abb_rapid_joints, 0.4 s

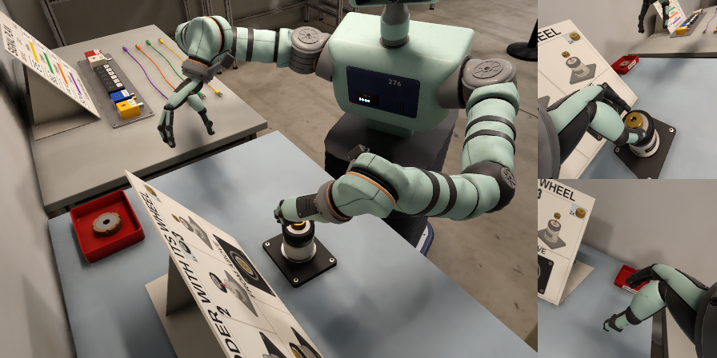R joints 95 80 -47 112 102 -101 123, 599 -234 177, 21 35 -91, 87 -50 1, 70, tips 13 -2 105, 18 81 106, 4 81 106. L joints 91 34 -29 63 124 -106 30, 633 37 105, -35 -25 -90, -57 82 0, 25, tips 15 -14 104, 14 -66 105, 5 -37 57. Torso joints 118. Base. Camera 1042 286 619, -61 -45 -65, -55 83 -6
T_ROB_R: MoveAbsJ [95.1,80.4,-46.8,111.9,102.2,-101.3,123.3], vmax, fine, tool0;
T_ROB_R: g_MoveTo 70.1;
T_ROB_R: Set_thumb [13.1,-2.1,104.8];
T_ROB_R: Set_index [18.1,80.5,106.0];
T_ROB_R: Set_middle [3.6,80.7,105.5];
T_ROB_L: MoveAbsJ [91.3,33.9,-28.8,63.2,123.9,-105.5,29.5], vmax, fine, tool0;
T_ROB_L: g_MoveTo 25.4;
T_ROB_L: Set_thumb [15.5,-13.5,104.2];
T_ROB_L: Set_index [13.7,-65.9,105.4];
T_ROB_L: Set_middle [5.4,-37.2,56.9];
Set_torso [117.9];
Set_base [0.0,0.0,0.0];

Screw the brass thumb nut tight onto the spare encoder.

T_ROB_R: MoveAbsJ [95.2,80.4,-46.8,111.9,102.2,-101.3,123.4], vmax, fine, tool0;
T_ROB_R: Set_thumb [13.2,-2.0,104.9];
T_ROB_R: Set_index [18.1,80.7,105.9];
T_ROB_R: Set_middle [3.6,80.9,105.5];
T_ROB_L: MoveAbsJ [75.1,41.2,-24.4,89.7,100.8,-78.9,67.3], vmax, fine, tool0;
T_ROB_L: g_MoveTo 26.0;
T_ROB_L: Set_thumb [13.5,-12.8,104.9];
T_ROB_L: Set_index [13.3,-65.7,105.5];
T_ROB_L: Set_middle [5.4,-36.1,62.2];
Set_base [-0.1,0.0,0.0];
